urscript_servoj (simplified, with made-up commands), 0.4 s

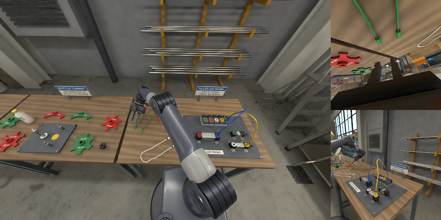R joints -33 78 33 37 96 -126, 466 421 98, -65 30 -70, -44 -90 3, 26. Torso joints 546. Base. Head 4 50. Camera 19 160 767, 64 4 -77, 7 -100 0
servoj([-0.5704, 1.3662, 0.5740, 0.6537, 1.6766, -2.1928])
rq_move(194)
set_torso([0.546])
set_base([0.000, 0.000, 0.0000])
set_head([0.0674, 0.8708])

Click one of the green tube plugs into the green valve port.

servoj([-0.5792, 1.4170, 0.5112, 0.6599, 1.6684, -2.2088])
set_base([0.000, 0.000, -0.0001])
